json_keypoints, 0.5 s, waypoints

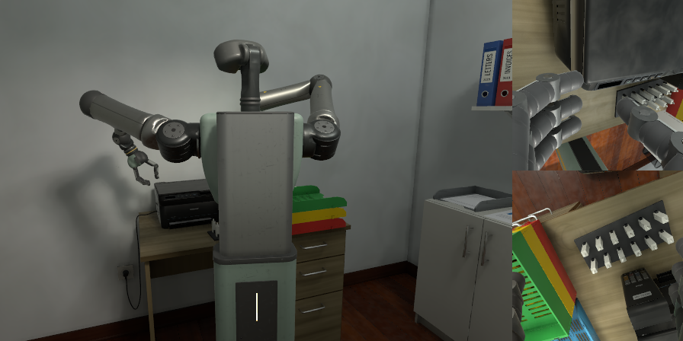R 407 -32 292, 0 1 -100, 0 100 1, 126, tips 0 -75 145, 23 74 147, 0 74 147, -23 74 147. L 562 428 251, 14 -47 -87, 24 -84 49, 29, tips 0 26 145, 23 -21 146, 0 -21 146, -23 -21 146. Base. Camera -979 72 582, 98 -9 -19, -9 -100 -1
{"right": {"points": [406.6, -32.2, 412.4, 406.8, -104.6, 292.0, 406.9, 41.5, 292.8], "thumb": [0.0, -75.3, 145.1], "index": [23.0, 73.6, 146.8], "middle": [0.0, 73.6, 146.8], "ring": [-23.0, 73.6, 146.8]}, "left": {"points": [545.4, 485.0, 355.0, 567.8, 407.4, 262.8, 556.0, 448.8, 238.4], "thumb": [0.0, 25.9, 144.5], "index": [23.0, -21.2, 146.5], "middle": [0.0, -21.2, 146.5], "ring": [-23.0, -21.2, 146.5]}, "base": [0.0, 0.0, 0.000]}

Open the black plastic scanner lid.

{"right": {"points": [411.4, -23.4, 410.7, 410.8, -97.1, 291.1, 410.9, 49.0, 290.3]}, "left": {"points": [550.1, 493.3, 348.7, 571.9, 414.6, 257.3, 559.9, 456.0, 232.4], "thumb": [0.0, 25.1, 144.6], "index": [23.0, -22.7, 146.9], "middle": [0.0, -22.7, 146.9], "ring": [-23.0, -22.7, 146.9]}, "base": [36.7, 51.9, 0.002]}
